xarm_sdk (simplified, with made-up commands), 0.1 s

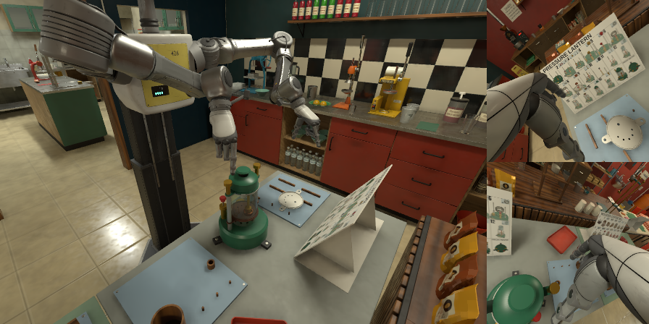R 530 -67 365, -8 11 -99, 76 -63 -13, 74, tips 9 -10 133, 17 112 134, 6 47 81, -10 43 71. L 569 352 301, 0 0 -100, -100 -1 0, 74, tips 9 10 133, 17 -112 134, 7 -47 80, -11 -43 72. Base. Camera 980 -506 700, -59 65 -48, 74 67 0
right.set_servo_cartesian([530.2, -66.8, 365.4, -172.4, -1.8, 50.1])
right.set_gripper_position(605)
right.move_thumb(8.7, -10.1, 133.0)
right.move_index(16.8, 112.3, 133.9)
right.move_middle(6.5, 47.4, 80.6)
right.move_ring(-10.3, 42.9, 71.5)
left.set_servo_cartesian([568.7, 351.6, 301.2, 179.9, 0.0, -89.3])
left.set_gripper_position(603)
left.move_thumb(8.7, 10.2, 133.0)
left.move_index(16.8, -112.2, 134.2)
left.move_middle(6.7, -47.0, 80.0)
left.move_ring(-10.7, -43.4, 71.6)
base.move(0.0, 0.0, 0.0)

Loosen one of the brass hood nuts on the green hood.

right.set_servo_cartesian([526.0, -69.6, 362.6, -176.3, -0.4, 46.0])
right.set_gripper_position(606)
right.move_thumb(8.8, -9.9, 133.1)
right.move_ring(-10.4, 42.9, 72.2)
left.set_servo_cartesian([568.7, 351.5, 301.2, 179.9, 0.0, -89.3])
left.set_gripper_position(604)
left.move_thumb(8.8, 10.0, 133.1)
left.move_index(17.5, -112.5, 134.8)
left.move_middle(7.0, -46.8, 80.8)
left.move_ring(-10.8, -43.5, 71.7)
base.move(0.2, -0.2, 0.0)
